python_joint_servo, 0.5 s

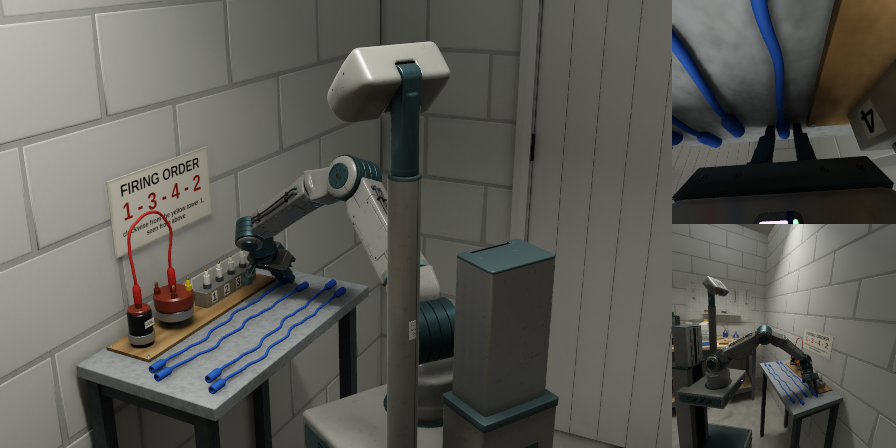R joints 9 51 30 83 -76 63 -66, 720 -23 18, 33 -56 -76, 86 52 -1, 25. Torso joints 451. Base. Camera -1043 820 850, 82 -47 -33, -50 -87 -2
arm.servo_j([0.157, 0.885, 0.529, 1.453, -1.325, 1.094, -1.151])
arm.gripper.move(0.025)
torso.move(0.451)
base.move(0.000, 0.000, 0.000)

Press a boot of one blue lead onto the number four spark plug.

arm.gripper.move(0.000)
